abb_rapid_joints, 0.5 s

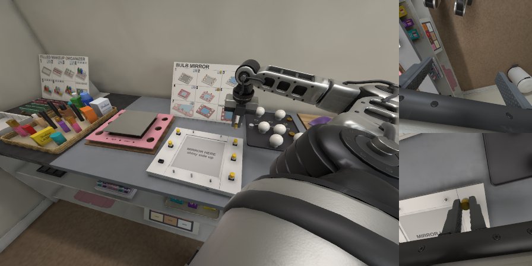R joints 102 105 -96 117 -97 94 74, 290 -499 109, 5 -11 -99, -89 -46 0, 14. L joints 146 48 -96 105 138 -113 65, 292 199 397, 0 0 -100, 0 100 0, 110. Torso joints 347. Base. Head -48 39. Camera 98 -63 430, 52 -57 -63, -74 -68 0
T_ROB_R: MoveAbsJ [102.0,105.0,-96.4,116.7,-97.4,94.2,73.7], vmax, fine, tool0;
T_ROB_R: g_MoveTo 14.2;
T_ROB_L: MoveAbsJ [146.4,47.6,-96.2,104.5,137.9,-113.1,65.1], vmax, fine, tool0;
T_ROB_L: g_MoveTo 110.0;
Set_torso [346.7];
Set_base [0.0,0.0,0.0];
Set_head [-47.5,39.4];

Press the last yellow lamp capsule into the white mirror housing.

T_ROB_R: MoveAbsJ [98.4,86.6,-95.3,123.5,-94.9,93.5,99.0], vmax, fine, tool0;
T_ROB_R: g_MoveTo 0.0;
